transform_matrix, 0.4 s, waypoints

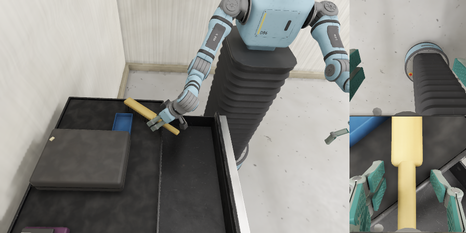R 415 -503 1000, -28 -47 -84, -79 60 -8, 66. L 552 212 1075, 0 0 -100, 0 -100 0, 120. Camera 987 -474 1714, -64 5 -76, 0 100 6
right matrix: -0.543 -0.794 -0.275 0.415 -0.646 0.604 -0.467 -0.503 0.537 -0.075 -0.840 1.000; gripper: 0.066
left matrix: 1.000 0.000 0.001 0.552 0.000 -1.000 0.002 0.212 0.001 -0.002 -1.000 1.075; gripper: 0.120

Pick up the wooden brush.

right matrix: -0.464 -0.804 -0.372 0.436 -0.572 0.593 -0.567 -0.473 0.677 -0.050 -0.735 1.000; gripper: 0.053
left matrix: 1.000 0.000 0.000 0.552 0.000 -1.000 0.000 0.212 0.000 0.000 -1.000 1.074
